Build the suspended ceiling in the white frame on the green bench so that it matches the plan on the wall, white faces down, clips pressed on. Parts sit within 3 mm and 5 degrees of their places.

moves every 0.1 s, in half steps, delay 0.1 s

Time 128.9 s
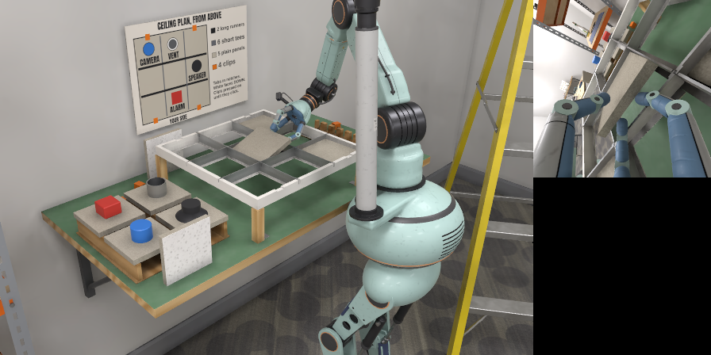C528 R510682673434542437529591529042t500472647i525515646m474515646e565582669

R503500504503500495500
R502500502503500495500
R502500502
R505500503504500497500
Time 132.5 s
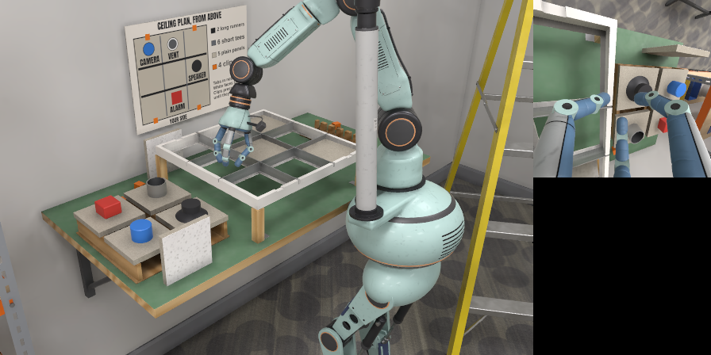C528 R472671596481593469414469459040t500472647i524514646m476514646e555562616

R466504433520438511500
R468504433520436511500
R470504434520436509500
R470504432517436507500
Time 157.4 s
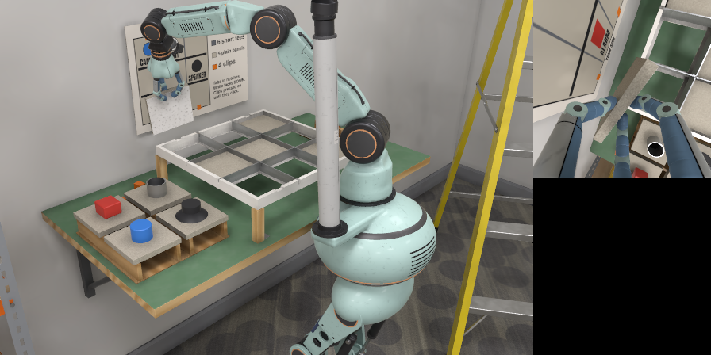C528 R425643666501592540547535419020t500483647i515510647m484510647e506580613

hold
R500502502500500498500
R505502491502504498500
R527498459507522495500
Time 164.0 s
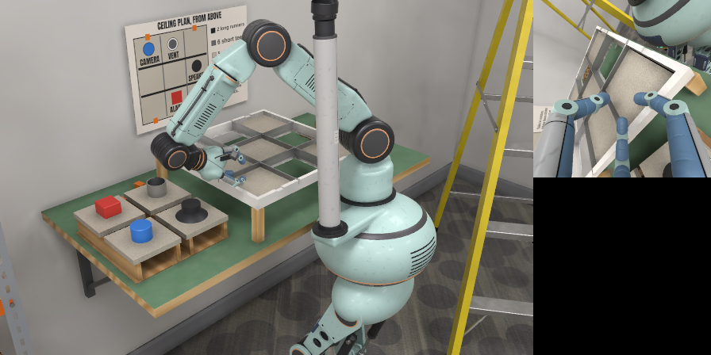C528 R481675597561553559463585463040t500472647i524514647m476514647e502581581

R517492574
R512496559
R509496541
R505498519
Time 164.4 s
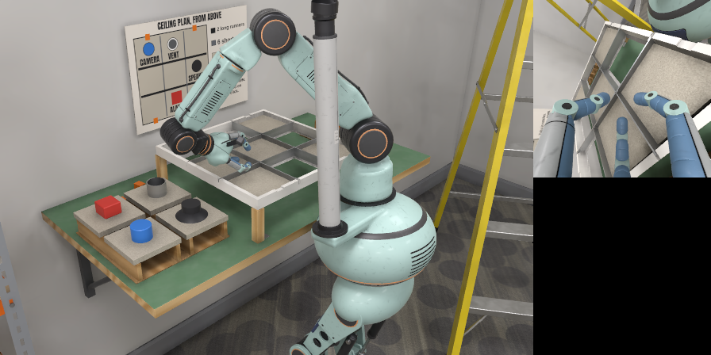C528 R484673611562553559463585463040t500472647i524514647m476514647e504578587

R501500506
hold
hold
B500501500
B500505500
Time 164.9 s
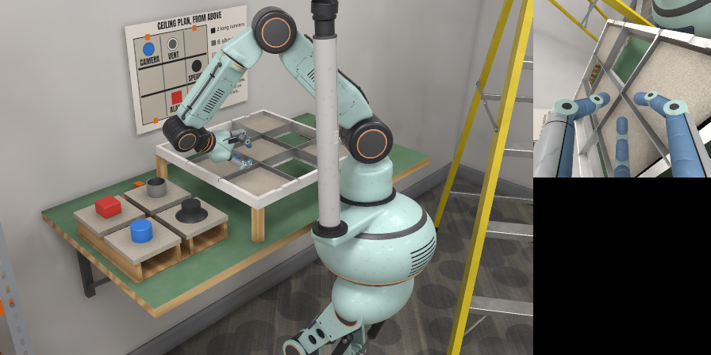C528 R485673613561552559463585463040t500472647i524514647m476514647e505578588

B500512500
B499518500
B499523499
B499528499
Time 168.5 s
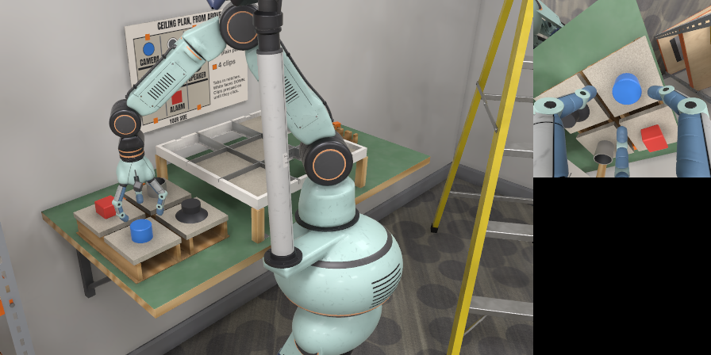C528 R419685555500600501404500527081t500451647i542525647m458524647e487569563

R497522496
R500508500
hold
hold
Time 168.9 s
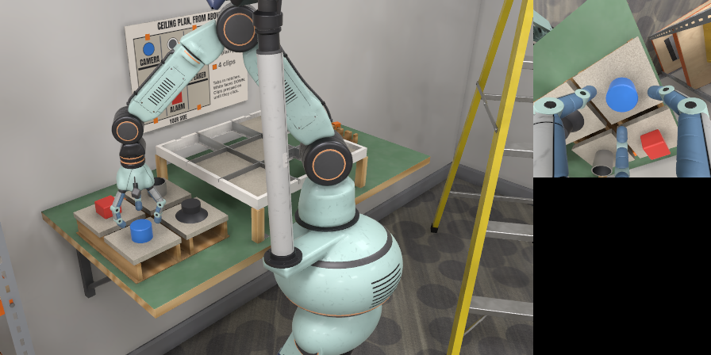C528 R419688555499600500404499528081t500451647i542525647m458524647e486570563

hold
R500508500t500505500i496497500m504498500
R500516502498500500500
R500526502t500505500i496497500m504498500
R500534500t500505500i496497500m505497500
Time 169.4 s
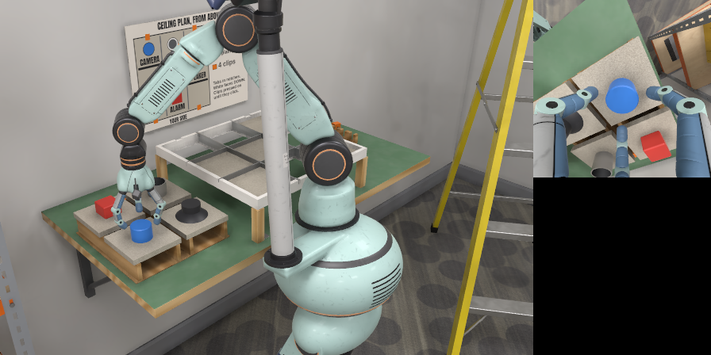C528 R419690555499600499404499528074t500455647i539522647m461523647e484571563

R500534500t500505500i495498500
R500528500t500505500i495498500m505497500
R500518500t500505500i495498500m505497500
R500510500t500505500i495497500m505497500
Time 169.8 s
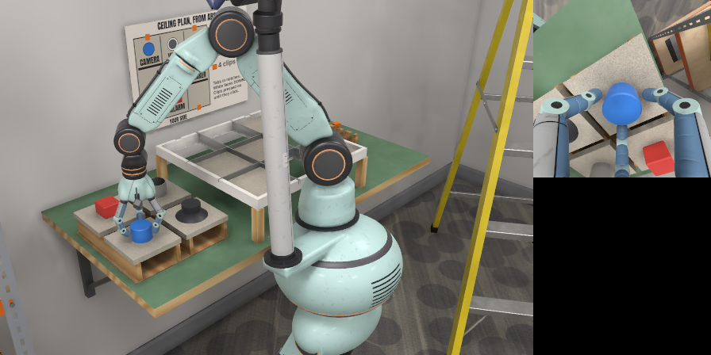C528 R418697555499600499404499528064t500460647i535520647m465520647e481573563

Rt500505500i495497500m505497500
R500502500t500505500i495497500m505497500
Rt500505500i495497500m501499500
Rt500507498i491495497m509495497
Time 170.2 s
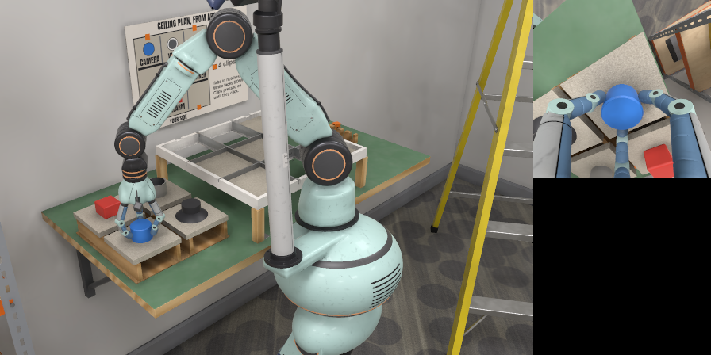C528 R418698555499600499404499528052t500466647i529517647m470517647e480574563

Rt500519492i476486488m525486488
Rt500530486i463478477m538478477
Rt500533484i461477474m540477474
hold
hold
Rt500531485
hold
R500496500
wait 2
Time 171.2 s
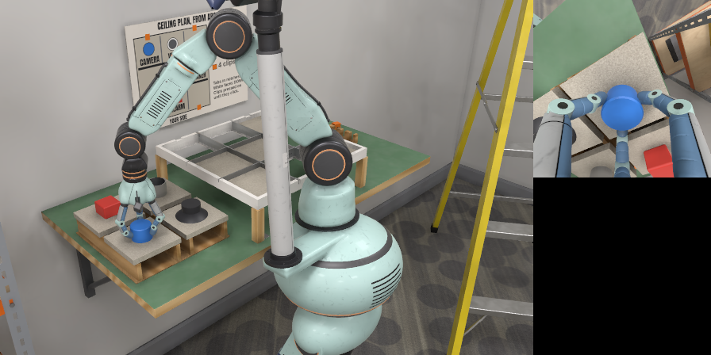C528 R418698555499600499404499528048t500468646i528516646m472517646e480574563

hold
R500476502
R500454502
R500440500
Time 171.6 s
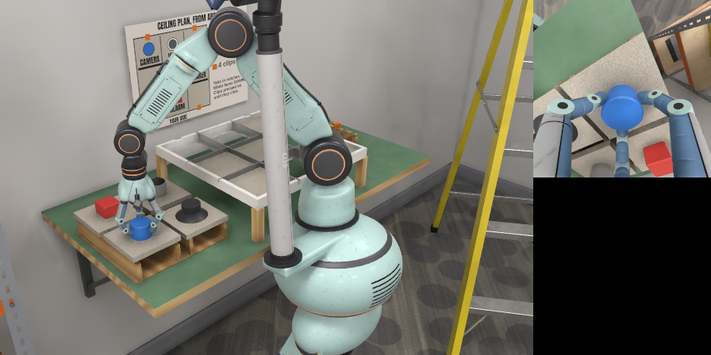C528 R418693555499600499404499528048t500468646i528516646m472517646e483572563

R502438502
R502438512
R504440526
R509444553
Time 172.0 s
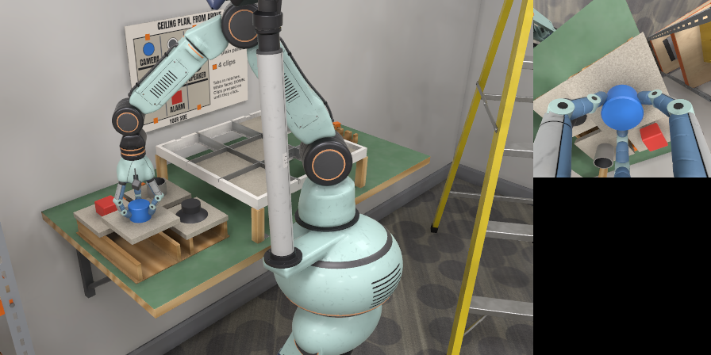C528 R419682557498600499404499528048t500468646i528516646m472517646e488568564

R514450579
R517456597
R517460599
R511476561
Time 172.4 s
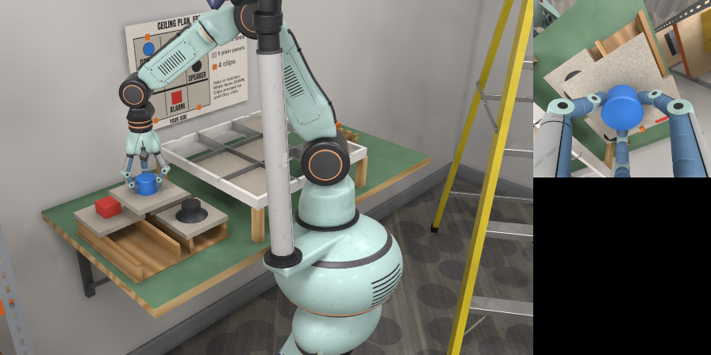C528 R422671577498600499404499528048t500468646i528516646m472517646e498564571

R503492520i461479475m538476475
hold
hold
hold
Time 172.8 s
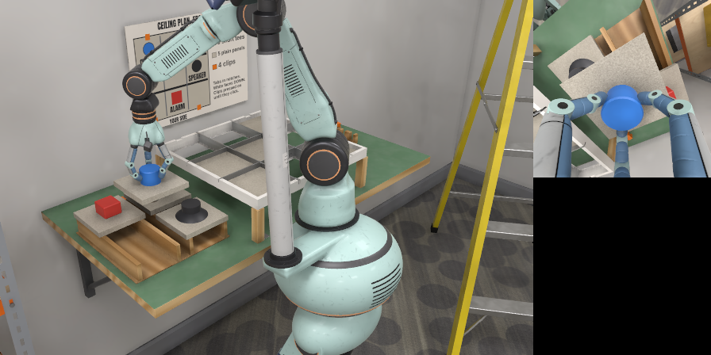C528 R423670580499600499404499528048t500468646i527517646m471516646e498564571

hold
hold
R502500500
hold
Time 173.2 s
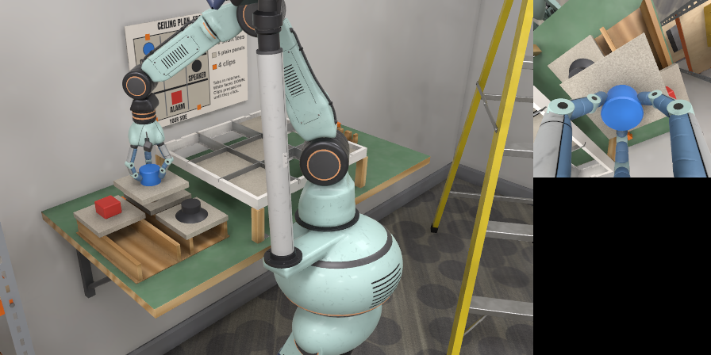C528 R423670580499600499404499528048t500468646i527517646m471516646e498564571

hold
hold
R508486547i462478475m539477475
R519474594500502500500
R526470615
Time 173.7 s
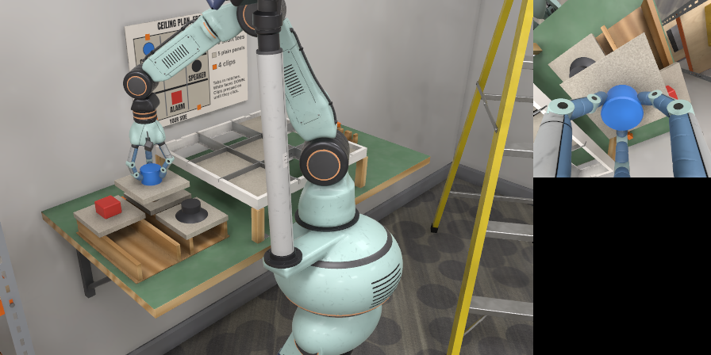C528 R424668587499600500404499528048t500468646i527517646m471516646e500563574

R528472613
R528474611
R528476611
R530478613
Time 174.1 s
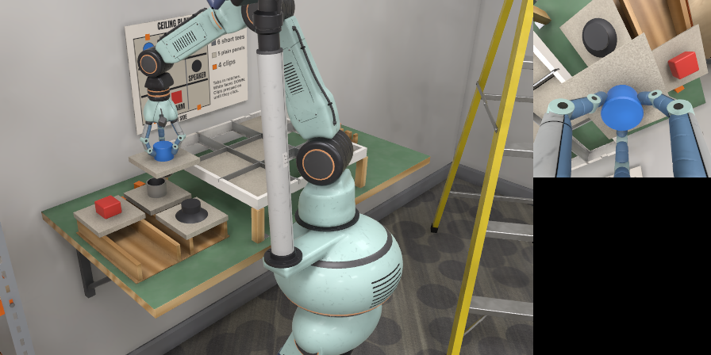C528 R429663611498600499404499529048t500468646i527517646m471516646e502564581

R530480613
R528482613
R530486613
R530492611
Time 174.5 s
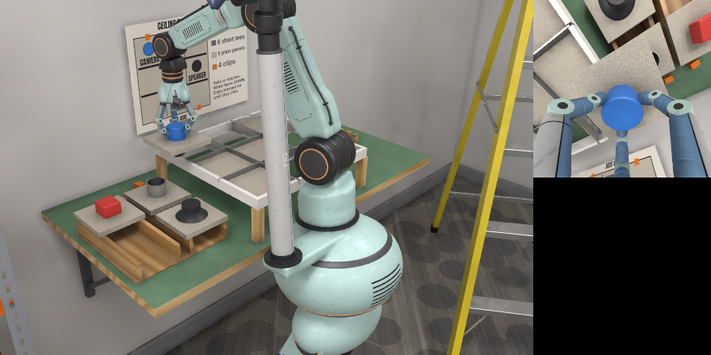C528 R435659636498600499404499529048t500468646i527517646m471516646e501567589

R529496609
R528502601
R523508583
R515520560
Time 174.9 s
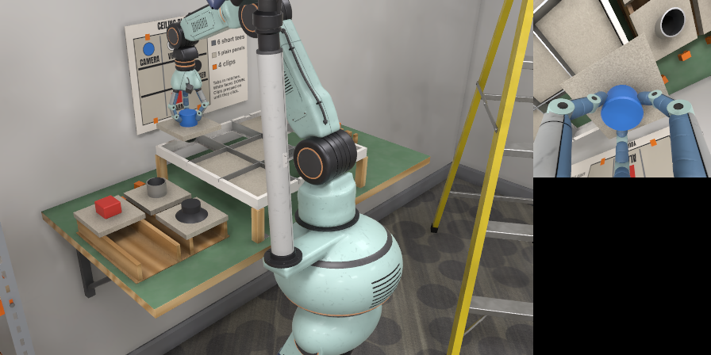C528 R441659659499600499404499529048t500468646i527517646m471516646e499572600

R509532539500500500500i462477475m540478475
R505548517
R501558504
R500552498
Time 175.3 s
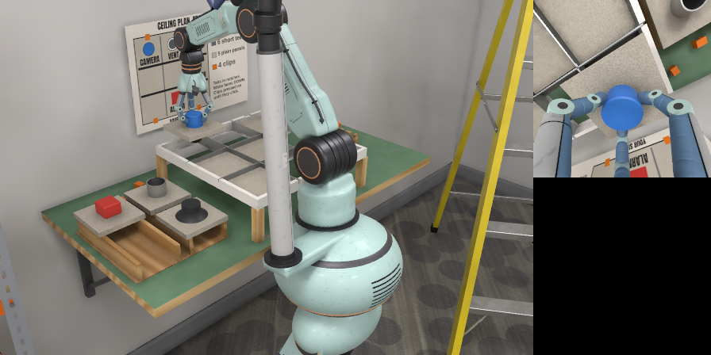C528 R443668667499600499404499529048t500468646i528516646m472517646e497577605

R500536498
R500518498
R500504498
hold
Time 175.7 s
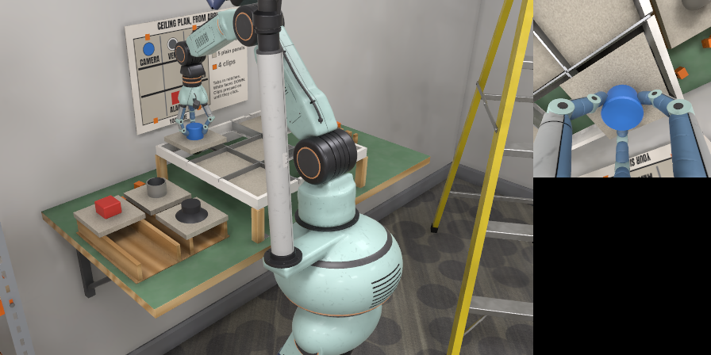C528 R443675666499600499404499529048t500468646i528516646m472517646e496578606

hold
hold
R498496490502498500500
R497496480
R494498479502498500500
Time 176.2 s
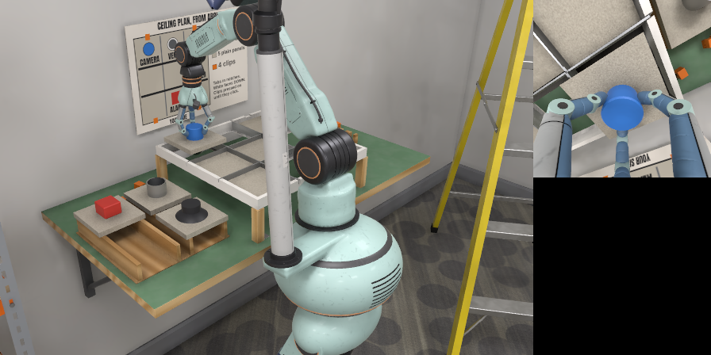C528 R443675665499600500404499528048t500468646i528516646m472517646e496577605

R495502485
R499508492500498500500
R500514498
R500522500
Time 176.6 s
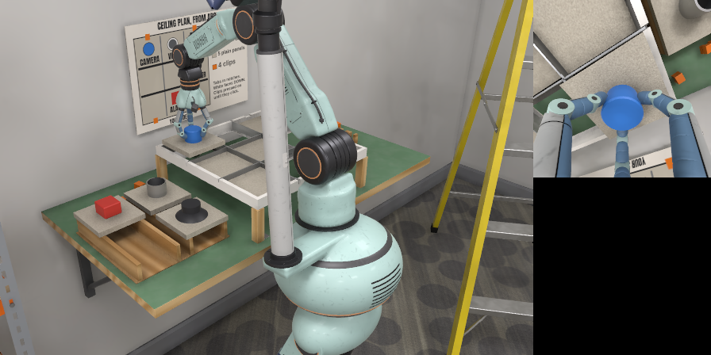C528 R442676662499600501404499527048t500468646i528516646m472517646e496577604

R500528500
R500528500500502500500
R500524500
R502518498i461479475m539477475
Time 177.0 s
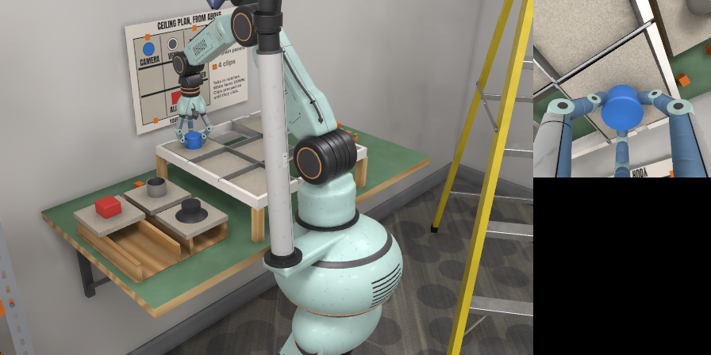C528 R442683662499600500404499528048t500468646i528516646m472517646e494579606

R500510498
R500504500
hold
hold
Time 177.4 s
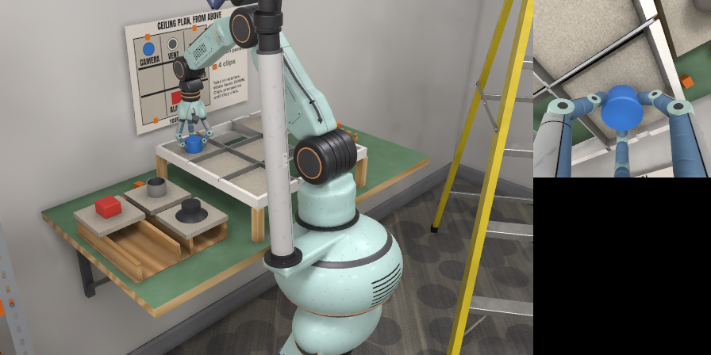C528 R442685662499600501404499528048t500468646i527517646m472517646e494579606

Rt500517494i478488491m522487491
R500500500t500499500i499500500m501500500
R500498500t500498500i502501500m498501500
R500492500t500496500i503502500m497502500
R500474500t500490500i509505500m492505500
R500458498t500483500i515508500m486508500
R497454492500498500500t500488500i512506500m489506500
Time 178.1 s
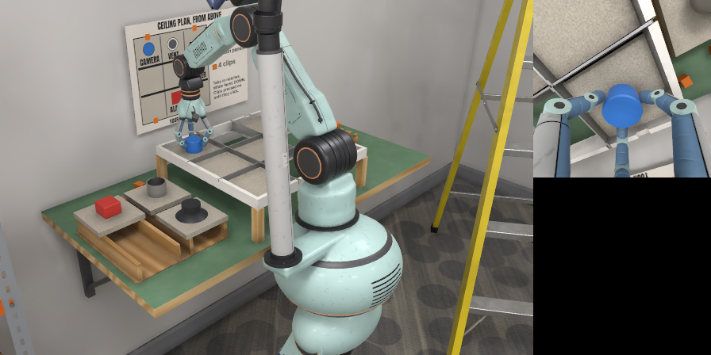C528 R442681662499600501404499528064t500460646i534521647m465520647e495577605

R491460481500494500500i506503500m494503500
R479472459500486500500
R467488439500480500500
R458502420500476500500
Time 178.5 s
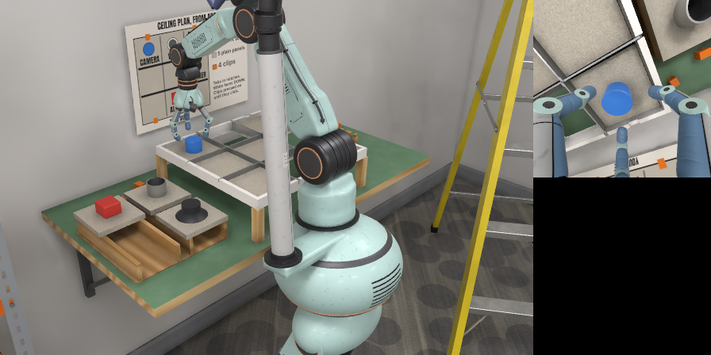C528 R440674657499600501403499523083t500451646i543525647m457525647e496575601

R454512409500472498500
R453520403500468498500
R451524403500468500500
R453528405500470500500
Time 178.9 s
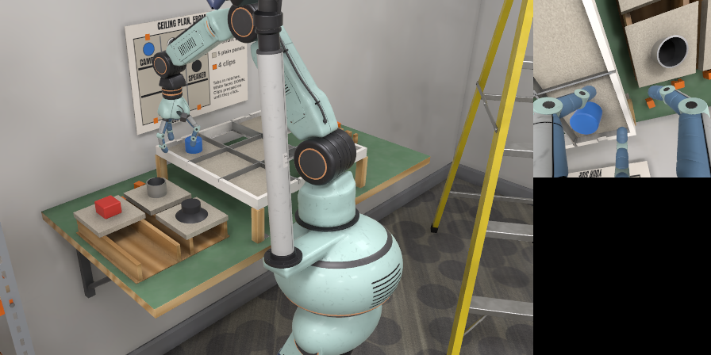C528 R429677636500600501400500499083t500451646i543525647m457525647e492572591

R456530412498474500500
R465530427498478500500
R472532442498482500500
R484532466498488500500
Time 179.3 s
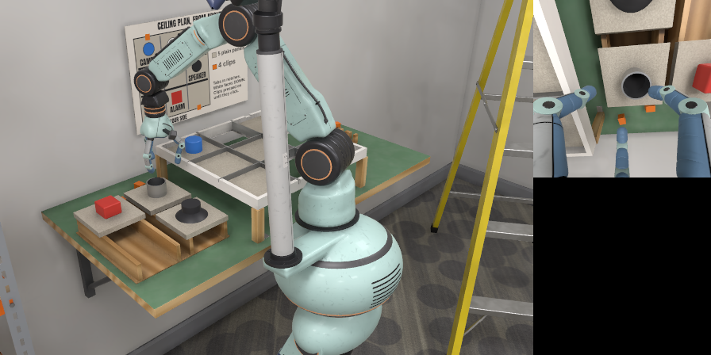C528 R420683618500600501402500480083t500451646i543525647m457525647e486574586

R491530483
R497518494
hold
hold
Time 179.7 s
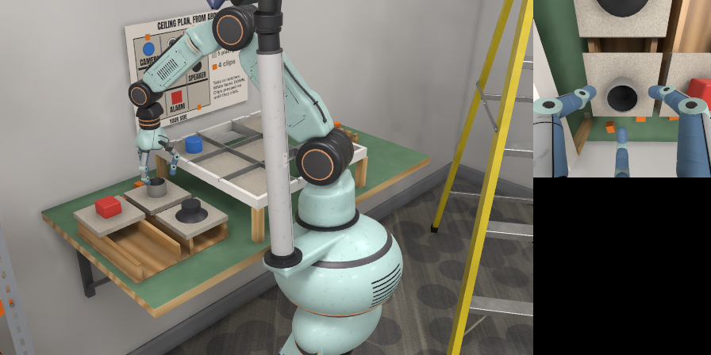C528 R419688614500600501403500477083t500451646i543525647m457525647e484575586

hold
hold
R500508500t500505501i496497500m504498500
R500516500500500502500
R498526500t500505500i496497500m504498500
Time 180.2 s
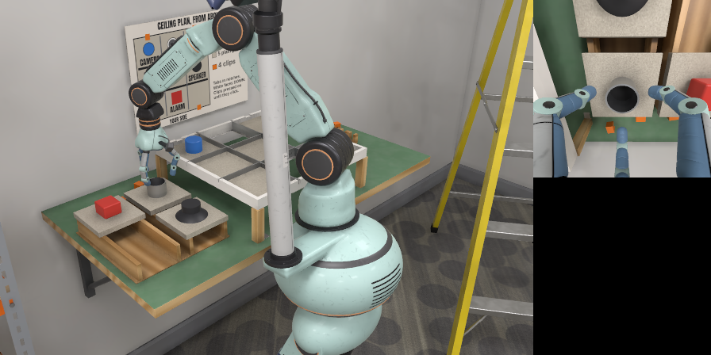C528 R419689614499600500403500477079t500453647i541524647m458524647e484576587

R498534500t500505500i496497500m504497500
R500534500t500505500i496497500m504497500
R500528502t500505500i496498500m504497500
R500518502t500505500i495498500m505498500
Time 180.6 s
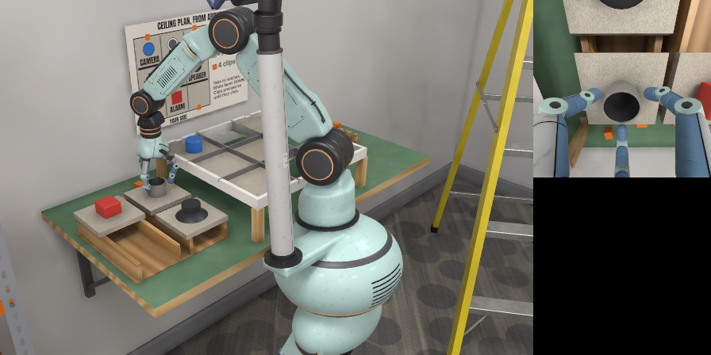C528 R418695614499600500403499477069t500459647i537521647m462521647e481578588

R500510500t500505500i495498500m505498500
Rt500505500i495497500m505498500
Rt500505500i495497500m505497500
Rt500500499i495497500m505497500
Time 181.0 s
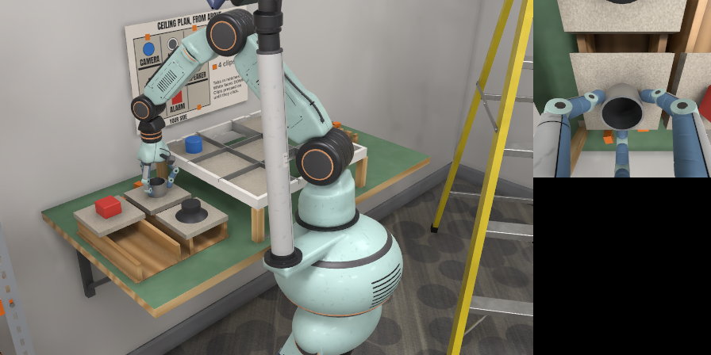C528 R418698614499600501403499477056t500464647i531518647m468519647e480579588

Rt500501500i499499500m501499500
Rt500514496i484490494m516491494
Rt500528490i469482484m530483484
Rt500535483i460477474m540477474
hold
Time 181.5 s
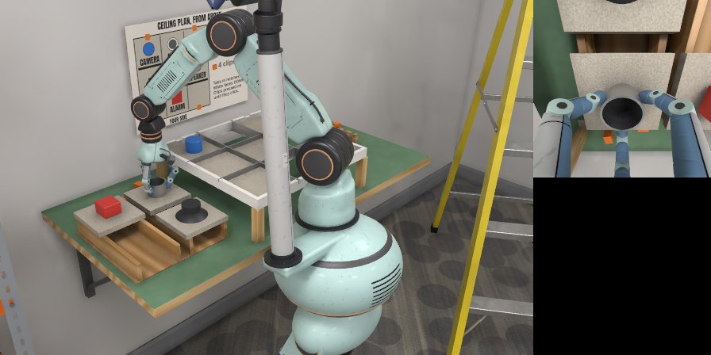C528 R418698614499600501403499477051t500467646i529518646m472517646e480579588

R500496500t500533484i461476475m538477476
R500478500
R500454502
R501430506
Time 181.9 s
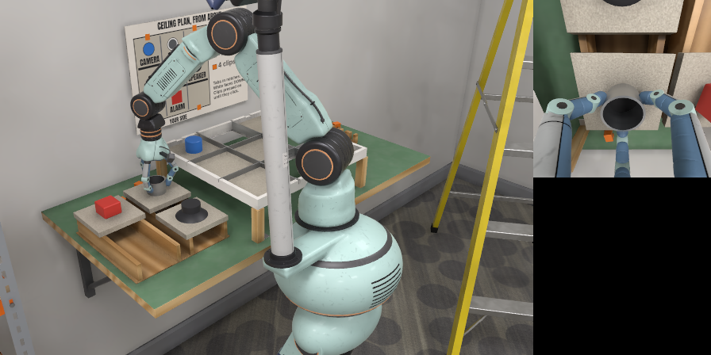C528 R418693614499600501403499477051t500467646i529519646m472517646e482577587

R504416513
R511412527
R517416542i462474474
R530426558
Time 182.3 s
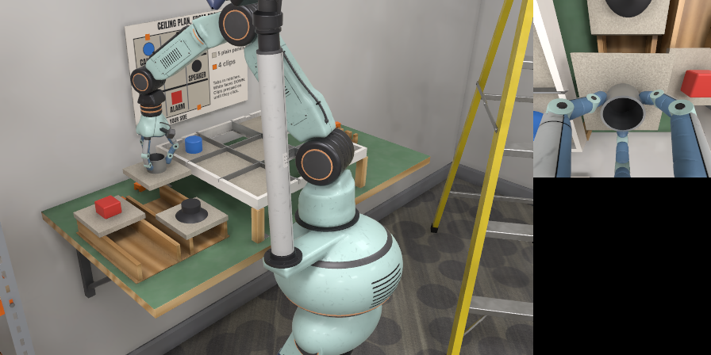C528 R421675620498600501403499477051t500467646i529519646m472517646e490571586

R545438573
R555450582502500500500
R555462580
R535478551
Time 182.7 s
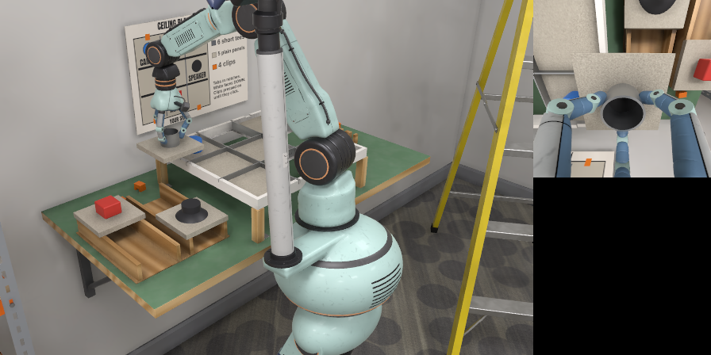C528 R431664637498600501403498477051t500467646i529518646m472517646e498568590

hold
hold
R500500498
R505498507
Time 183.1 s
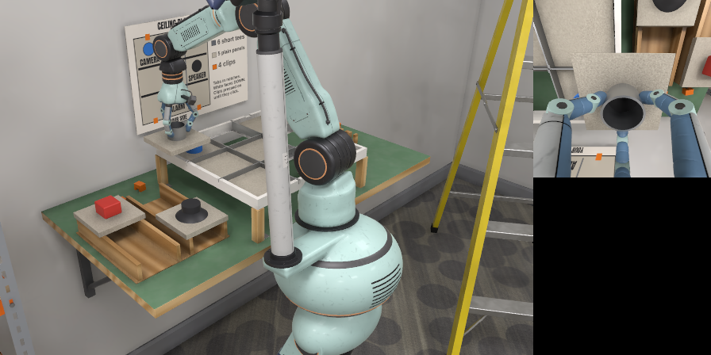C528 R433663639499600501403499477051t500467646i529518646m472517646e499568590

R527492540
R551488572
R566488590
R567494594
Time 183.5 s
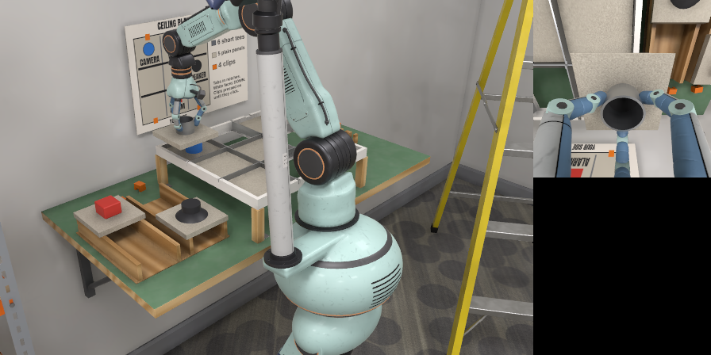C528 R442661652498600501403499477051t500467646i529518646m472517646e502569595

R567500594
R565504594i462473474m538478476
R565508592
R564514588500502498500
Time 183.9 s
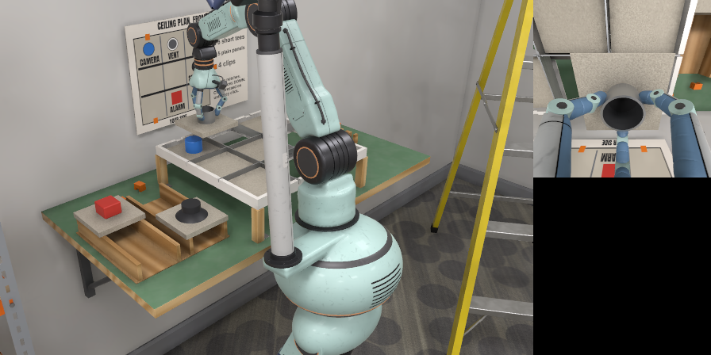C528 R456662673498600501403499477051t500467646i530518646m472517646e504572604

R559520583
R551524572500500500500
R538530552
R524536532
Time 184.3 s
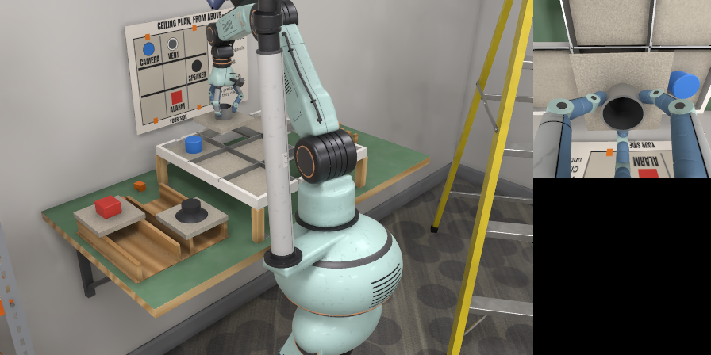C528 R466666688499600500403499477051t500467646i530517646m473518646e506578613

R511536514
R503532504
R498518500
hold
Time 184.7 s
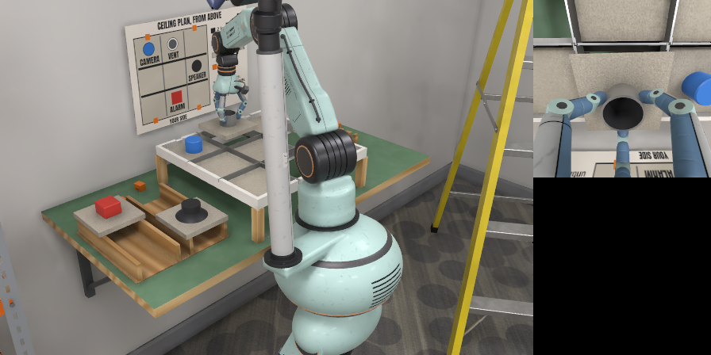C528 R468674691499600501403499477051t500467646i530517646m473518646e505581617

hold
hold
hold
R505500495m536477476
R509502492
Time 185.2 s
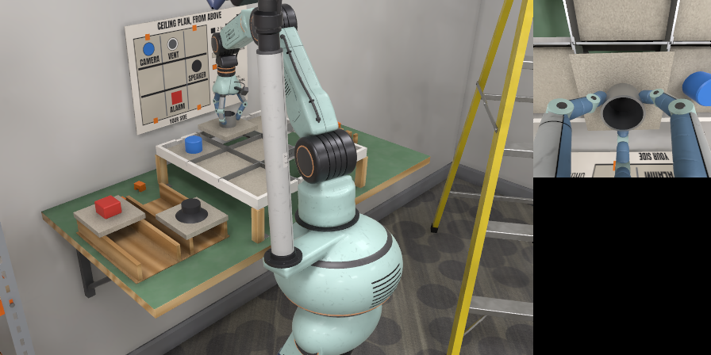C528 R469674690499600501403499477051t500467646i530517646m473517646e506581617

R507504495
R505506495500502500500
R504510497
R500514500
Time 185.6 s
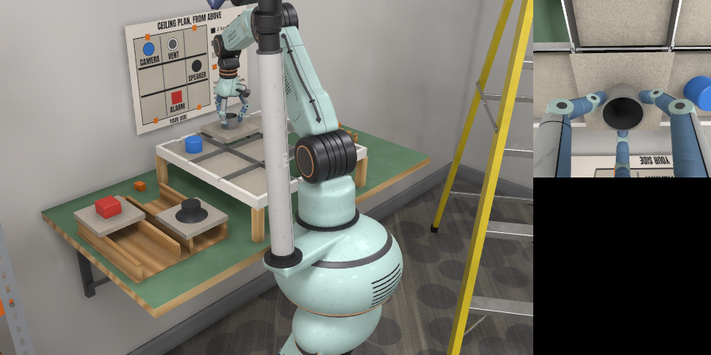C528 R470676689499600501402499478051t500467646i530517646m472517646e506580617

R500524500
R500530500
R500528500
R500526498
